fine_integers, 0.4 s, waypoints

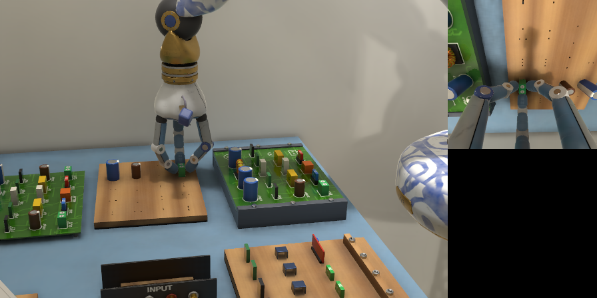R 567 -121 33, 1 0 -100, 89 -46 1, 16, tips 0 -16 146, 14 8 147, -14 8 147. Base. Camera 604 848 455, -11 -92 -38, -99 11 1
56654,-12143,3328,26804,16307,84,1626,0,-1598,14625,1377,808,14693,-1419,833,14662,0,0,0

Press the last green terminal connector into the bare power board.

56670,-12146,3155,26793,16300,108,0,0,-387,14039,-327,-199,13685,205,-131,13712,-7,8,0
